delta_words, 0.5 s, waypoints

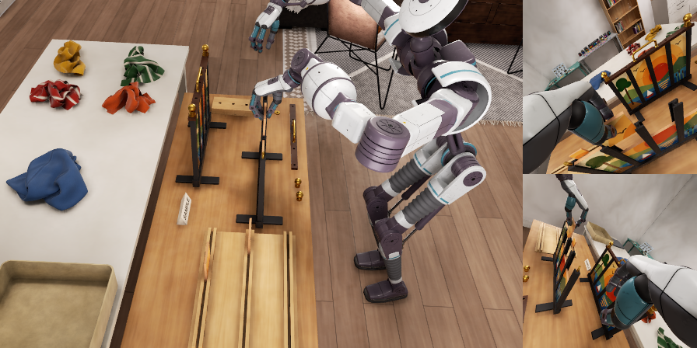R 51 1017 1893, -11 99 -13, -65 -17 -74, 41, tips 21 27 153, 30 88 155, 6 88 154. L 56 1043 1461, -5 100 1, 100 5 -5, 2, tips 21 -47 153, 30 -70 155, 6 -70 155. Base. Camera 1453, 3 67 74, 100 -4 0

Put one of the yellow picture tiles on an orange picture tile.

R right 0 open 1t500500500i500500500m500500501 L down 35 close 2t502481493i500513495m500507497 B500500500
